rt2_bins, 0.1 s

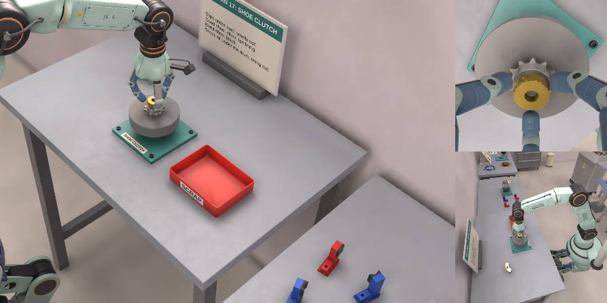R 485 63 122, 0 1 -100, -94 -34 0, 41, tips 0 -28 147, 24 15 147, -25 14 146. Base. Camera 37 -1048 1155, 37 60 -71, 88 -46 6

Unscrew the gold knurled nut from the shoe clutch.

0 128 128 128 128 128 129 193 128 132 128 124 126 128 131 127 128 128 128 128
